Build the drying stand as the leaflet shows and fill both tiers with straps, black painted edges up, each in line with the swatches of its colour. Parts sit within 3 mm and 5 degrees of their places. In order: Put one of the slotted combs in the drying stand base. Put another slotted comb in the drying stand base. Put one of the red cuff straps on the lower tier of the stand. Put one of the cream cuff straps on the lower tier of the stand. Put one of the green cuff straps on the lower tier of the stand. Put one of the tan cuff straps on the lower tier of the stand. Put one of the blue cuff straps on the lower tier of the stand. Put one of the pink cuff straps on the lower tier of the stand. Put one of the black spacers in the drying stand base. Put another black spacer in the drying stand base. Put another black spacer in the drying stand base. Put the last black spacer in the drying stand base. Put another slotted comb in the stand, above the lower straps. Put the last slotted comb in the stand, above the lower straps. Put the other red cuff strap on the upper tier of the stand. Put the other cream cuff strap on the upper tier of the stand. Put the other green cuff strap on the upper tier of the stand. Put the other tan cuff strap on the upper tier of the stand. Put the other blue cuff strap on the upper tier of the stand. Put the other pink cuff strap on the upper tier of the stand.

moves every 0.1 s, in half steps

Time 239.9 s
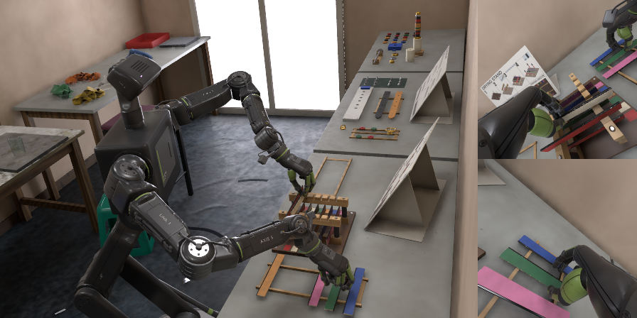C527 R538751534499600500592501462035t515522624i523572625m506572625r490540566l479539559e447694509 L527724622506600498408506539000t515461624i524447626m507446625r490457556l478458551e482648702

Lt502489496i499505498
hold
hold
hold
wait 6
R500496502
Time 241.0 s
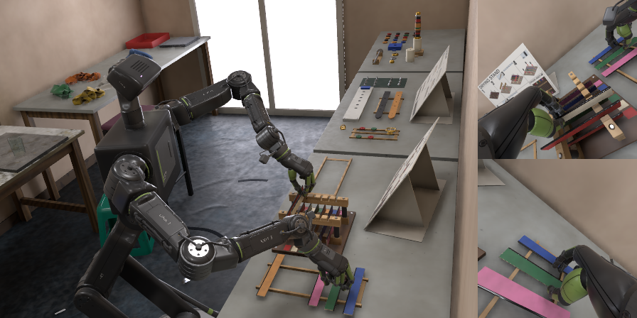C527 R538751534500600500592500461035t515522624i523572625m506572625r490540566l479539559e447694509 L527724622504600499408504539000t515461624i524447626m507446625r490457556l478458551e482648701

hold
hold
hold
R496512502498498500500 L500504504496496498500
R494526502 L500512506494492496500
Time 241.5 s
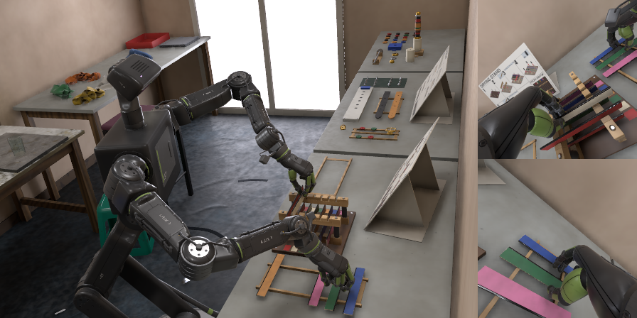C527 R538753534500600499593500462035t515522624i523572625m506572625r490540566l479539559e447695509 L527725622505600498407505537000t515461624i524447626m507446625r490457556l478458551e482648702

R496530502498498500500e502506506 L500518506
R498522502t500505500i500494500m500495500 L498520504498498498500
R498510502t500510500i500490500 L498520502
Rt500504500i500495500m500495500 L498518500
Rt500499500i500500499m500495500 L498508500
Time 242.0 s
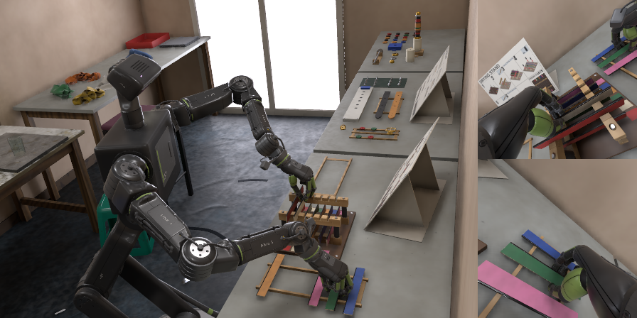C527 R538757535500600499593500463026t514526625i524567626m506567626r490540566l479539559e447696510 L527730623506600496407507535000t515461624i524447626m507446625r490457556l478458551e483653702

Rt501502499i500497499m500499499
Rt501506499m500499499r500501498l500500498
Ri500497500r500500497
Rr500500497l500500497 Lt503490497
Rr500500497
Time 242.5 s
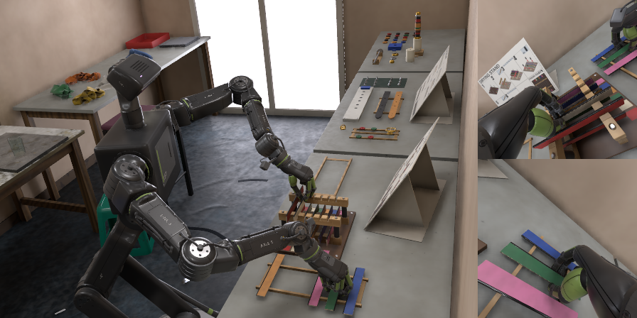C527 R538757535500600499593500463025t515527624i524566625m506567625r490540563l479539557e447696510 L527730623506600496407507535000t516461624i524447626m507446625r490457556l478458551e483653702

Rl500501498
Ri499496499r500501498
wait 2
R498478500 Lt501495499i499503499m499503499
R498456502498500498500 L500498500t499500500i500501500m500501500
R494440514494500488500 L500496500t500502500i500498500m500498500
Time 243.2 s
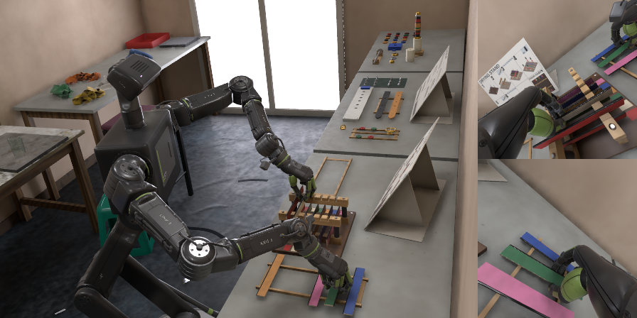C527 R538753535500600498593499463025t515527624i524566625m506567625r490541561l478540555e447694509 L527730623506600496407507535001t515462625i524446626m506446625r490457556l478458551e483653702

R487436530491500478500 Lt500504500i500496500m501496500
R483442537489500470500 L498492502m500496500
R483450543487500468500 L498484502t500501500i500496500r500501501l500500501
R483456545485500466500 L498474502r500502504l500502504
R483456545485500466500 L498468500t500504500i500494500m500495500l500501503
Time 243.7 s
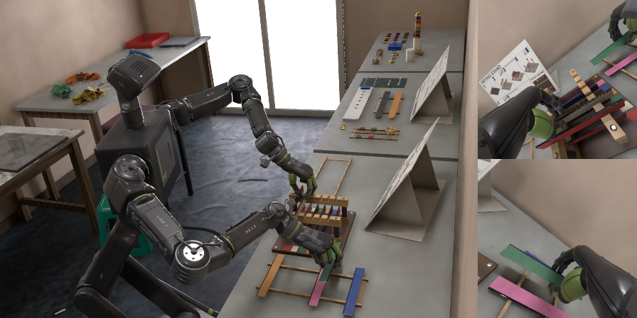C527 R535738544527595488589470464025t515527624i524566625m506567625r490541561l478540555e443696507 L527727623506600496407507535009t515465625i524441626m507442625r490458557l478459552e482652703

R483456545485500466500e500512508 L500462494500500502500t500506500i500494500m500494500r500501506l501502505e498472492
R483456545485500464500 L503456482502500506500r500501505l500500503
R483456543485500464500 L507450458504502510500r500501504l500500503
R483460543487500466500 L512446438508502514500r500500502l500500502
R485458542487500466500 L514444426507502516500r500500502
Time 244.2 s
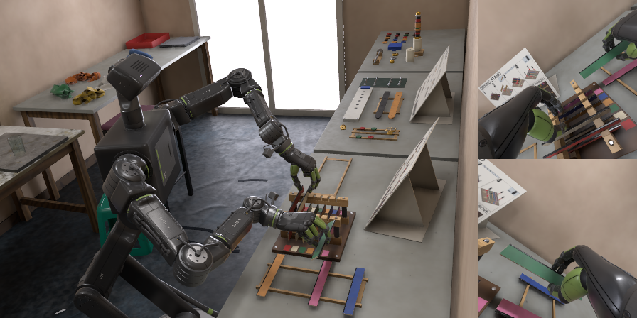C527 R532726556556579476573439471025t515527624i524566625m506567625r490541561l478540555e444700510 L529716615499600499407499536020t515471624i524436626m507436625r490460564l478460557e484643694

R485458542485500466500 L514442422507502518500
R485458544485500466500e515514526 L514442422509502518500l501500501
R485458546485500466500e517510527 L514440422509502518500
R485458544485500464500e517510529 L512444426507502516500
R485460544485500464500 L510450432506502514500l500501501
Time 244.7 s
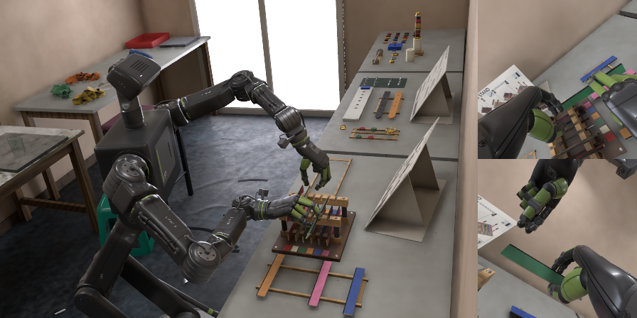C527 R529714567578553468549415480025t515527624i524566625m506567625r490541561l478540555e447704518 L534701594482598507409481536020t515471624i524436626m507436625r490460566l479460559e487639670

R485460544485500466500 L508460448504502512500
R487462542485500468500 L505470464504502508500
R491468534489500474500 L503484484
R493476524493500482500 L500494498500500500500
R496486512494500490500
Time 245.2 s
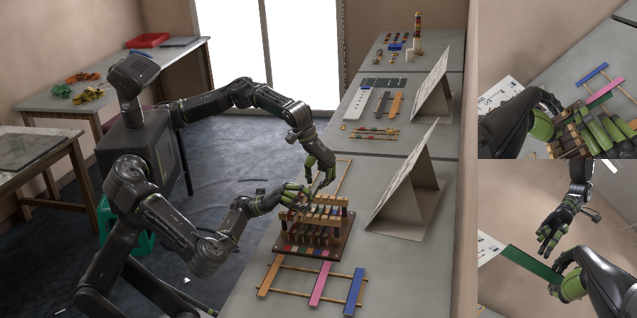C527 R526704576589527463525404490025t515527624i524566625m506567625r490541561l478540555e451707525 L535694586476596510411473537020t515471624i524436626m507436625r490460566l479461560e485640657

hold
R498498502
hold
hold
Rt500504499 L498498502
hold
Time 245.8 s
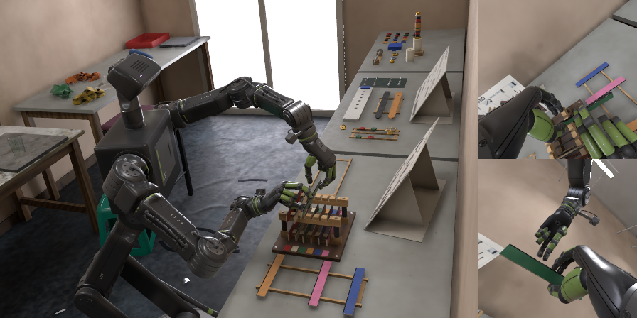C527 R526704576589525463524403492025t514526624i524566625m506567625r490541561l478540555e451707525 L535694586476597510411474537020t515471624i524436626m507436625r490460566l479461560e486640657

hold
hold
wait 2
L496498504
hold
L498496504
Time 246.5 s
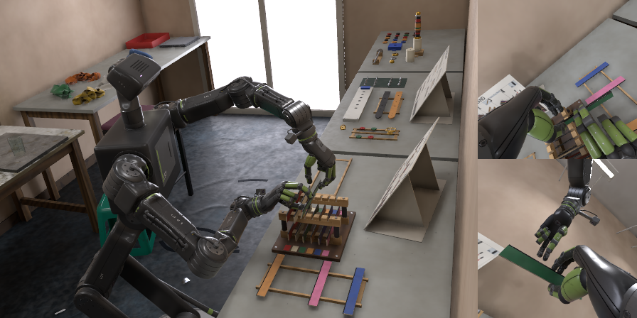C527 R526704576589525463524403492025t514526624i524566625m506567625r490541561l478540555e451707525 L535694586476597510411474537020t515471624i524436626m507436625r490460566l479461560e486640657

hold
hold
L496514504496502500500
L492532504492502502500t500495500i500506500m499505500
L490538506492502502500e507516518
L490532504496500500500t500495500i500506500m500505500
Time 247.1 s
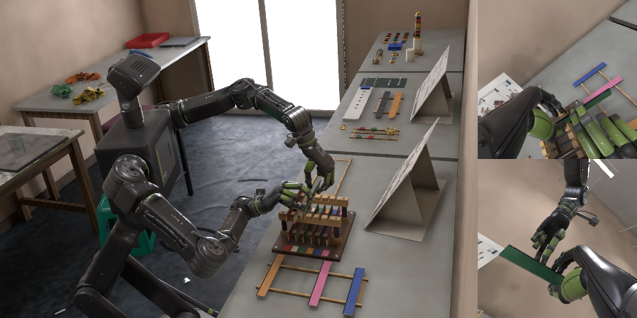C527 R526704576589525463524403492025t514526624i524566625m506567625r490541561l478540555e451707525 L534700586475597506412475539013t515468625i524440626m506439625r490460566l479461560e487642661

L492518504t500495500i500506500m500505500
Lt500495500i500506500m500505500
Lt500495500i500507500m500505500
Lt500495500m500505500
Lt500497499i499503498m500501499
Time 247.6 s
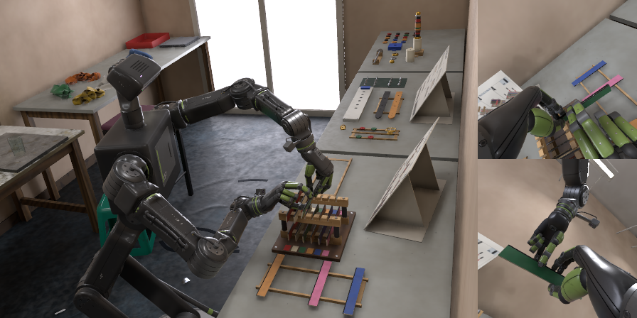C527 R526704576589525463524403492025t514526624i524565625m506567625r490541561l478540555e451707525 L533703587475597506411475539002t515463625i525446627m506446626r490460566l479461560e487642661

Lt500492497i498504498m500502498r500500499l500500499
Lt501488495i498506497m500503497r500500497l501500497
Rt501504500i500498500m500499500 Lt501486495i499505497m500504498
Rt500501500i500499500m500499500 Li499504498m500503499r500500497l501499497
R496498502t500499500i500501500m500501500 Lt501488496i499504498r500500497l501500497
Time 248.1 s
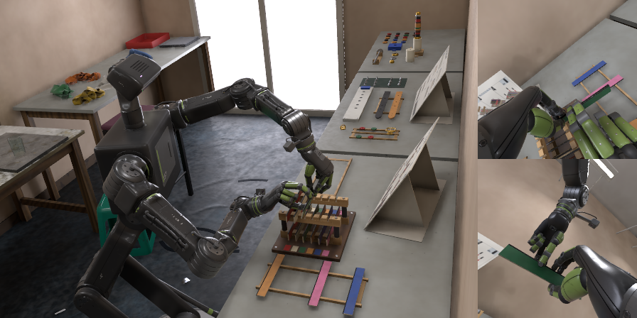C527 R526704576589525463524403492026t514526625i524566625m506567625r490541561l478540555e451707525 L533703587475597506411475539000t515462625i524448626m507448624r490460563l479461557e487642661

Rt500497500i500503500m500504500 Li499504498l500500498
R494496502t500496500i500504500m500505500 Li499504498r500500497l500500498
R478492505t500497500i500504500r500500501
R458488507502500502500t501498500i500503500r500500502l500500502 L498500504i499502498m499504498r500499497l500499498
R446494484504500506500i500502500r500499503e465516473 L497508520498500496500
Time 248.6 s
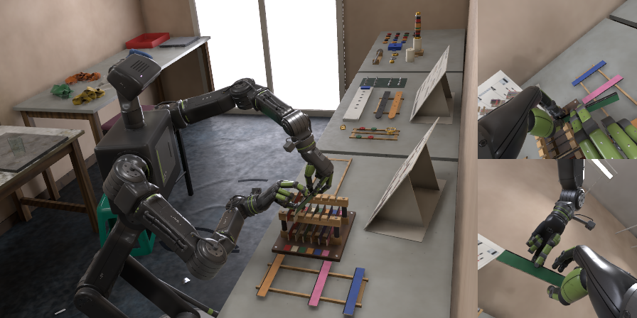C527 R521703577589526463525403491034t514522625i524570625m506572625r490541562l478540556e450708524 L533703587475597506411475539000t514463624i524450626m507447625r490460559l479460553e487642661

R445504458506500512500t501500500r500499503 L499520538498500490500
R455522459509500522500r500500502l500500502 L500532560497498484500t503488496i499502498r499499499l500499499
R469532475511500528500r500500502 L498542574495498482500
R474538485513502532500 L497546586495498480500
R476540489513502532500l501499501 L497548588495498480500i500502498r500499499l500499499e491508584
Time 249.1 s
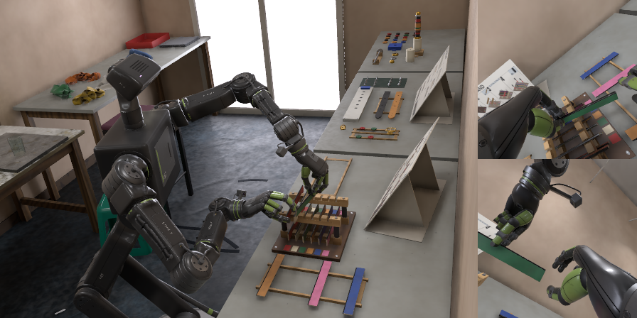C527 R511710568581548466544412483035t515522624i524571625m506572625r490540565l478540559e440710516 L533712602489599503408489539000t514463624i523449626m506447625r490459557l478459552e487643680

R478540487513502532500 L497548582495498482500e487512580
R478540485513502532500e488496486 L498544574495498482500e486520572
R477540483515500534500 L498534558496500486500e488520556
R478540485515500534500 L497524542498500490500
R478540485513502532500 L497512522
